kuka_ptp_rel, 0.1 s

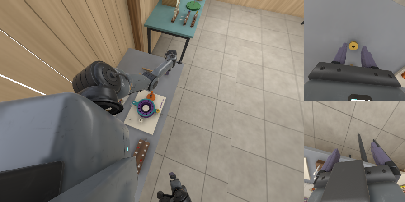R joints -29 7 -12 132 1 -103 13, 254 -196 122, 0 0 -100, 0 -100 0, 94. L joints 29 22 41 46 27 -82 84, 431 655 44, -1 -1 -100, -40 -92 1, 42. Torso joints 569. Base. Head 80 68. Camera 170 56 857, 6 37 -93, 98 -17 0

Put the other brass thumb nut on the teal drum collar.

R: PTP_REL {A1 0.02, A2 0.01, A3 -0.06, A4 -0.02, A5 -0.01, A6 0.01, A7 0.06}
L: PTP_REL {A1 -0.08, A2 -0.15, A3 0.57, A4 0.28, A5 -0.23, A6 0.13, A7 -0.27}
